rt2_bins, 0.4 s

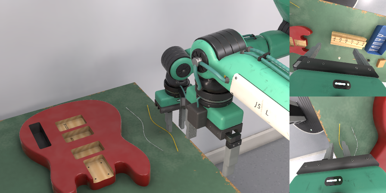R 285 -256 50, -1 0 -100, 99 -14 -1, 28. L 419 66 265, 0 0 -100, 0 100 0, 110. Base. Camera 811 541 802, -39 -73 -56, -88 47 -1

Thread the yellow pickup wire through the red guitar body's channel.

0 129 123 122 127 127 138 211 128 128 128 128 128 128 0 128 128 128
